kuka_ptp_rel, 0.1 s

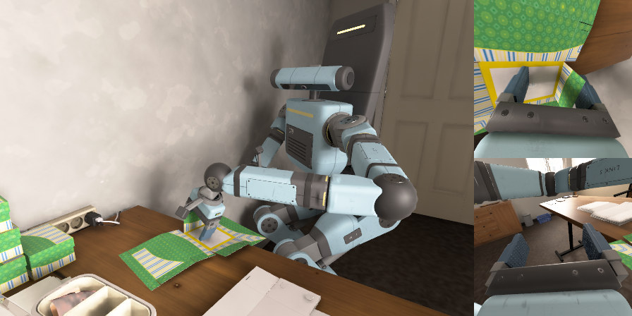R joints 38 -13 -66 92 98 -35 125, 331 344 110, -34 93 13, 94 34 0, 94. L joints 67 69 -69 103 -94 65 65, 615 428 34, 34 -28 -90, 48 -77 42, 77. Torso joints 75. Camera 646 1165 438, -19 -94 -27, -98 20 -1

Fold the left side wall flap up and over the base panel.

L: PTP_REL {A1 -1.14, A2 1.34, A3 0.36, A4 0.77, A5 0.45, A6 -3.33, A7 -0.01}
L: GRIP(64.2)
